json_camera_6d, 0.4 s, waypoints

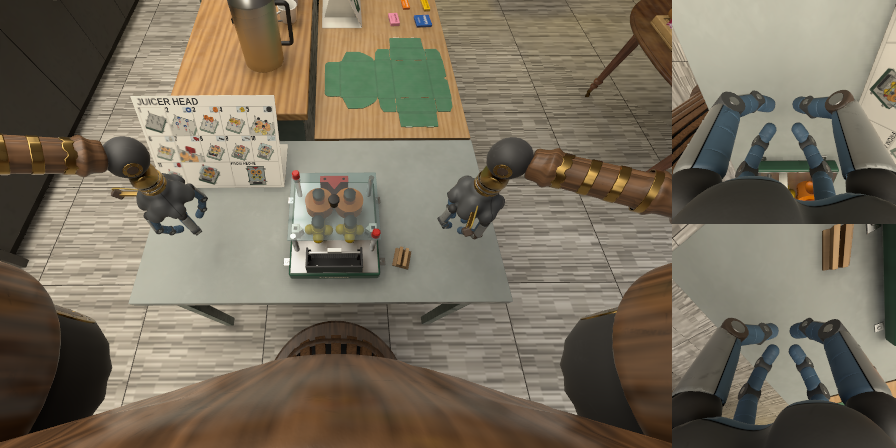R 345 -7 853, 0 44 90, -32 -85 41, 30, tips 0 -25 179, 25 0 179, 0 24 179, -24 0 179. L -418 -9 853, 0 44 90, -70 -64 31, 42, tips 0 31 178, 31 0 179, 0 -31 179, -31 0 179. Base. Head 0 64. Camera 892, 0 -44 -90
{"right": {"position": [0.345, -0.007, 0.853], "rotation": [-0.947, 0.288, -0.142, -0.322, -0.852, 0.412], "gripper": 0.030, "thumb": [0.000, -0.025, 0.179], "index": [0.025, 0.000, 0.179], "middle": [0.000, 0.024, 0.179], "ring": [-0.024, 0.000, 0.179]}, "left": {"position": [-0.418, -0.009, 0.853], "rotation": [-0.713, 0.630, -0.306, -0.701, -0.641, 0.312], "gripper": 0.042, "thumb": [0.000, 0.031, 0.178], "index": [0.031, 0.000, 0.179], "middle": [0.000, -0.031, 0.179], "ring": [-0.031, 0.000, 0.179]}, "base": [0.000, 0.000, 0.000], "head": [0.001, 1.116]}

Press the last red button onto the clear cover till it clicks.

{"done": true}
